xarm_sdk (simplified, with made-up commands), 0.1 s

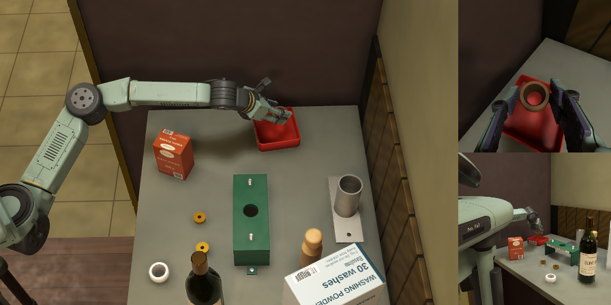R 1002 -31 101, 71 -3 -70, -4 -100 0, 49. Base. Camera 300 -946 1442, 30 52 -80, 84 -55 -4
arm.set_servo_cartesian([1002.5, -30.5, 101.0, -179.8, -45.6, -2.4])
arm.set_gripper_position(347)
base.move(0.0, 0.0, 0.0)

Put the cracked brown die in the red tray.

arm.set_servo_cartesian([1002.4, -30.6, 100.3, -180.0, -45.5, -2.3])
arm.set_gripper_position(284)
base.move(0.1, 0.2, 0.0)
